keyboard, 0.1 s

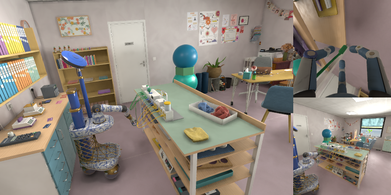R -270 1269 2175, 44 84 32, -88 33 34, 44, tips 0 -30 147, 26 15 146, -26 15 146. Base. Camera 1660, -3 36 93, 100 8 0

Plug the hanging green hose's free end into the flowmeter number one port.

> d4 f9 w3 x3 thumb 0 3 0 index -2 -1 0 middle 2 -1 0
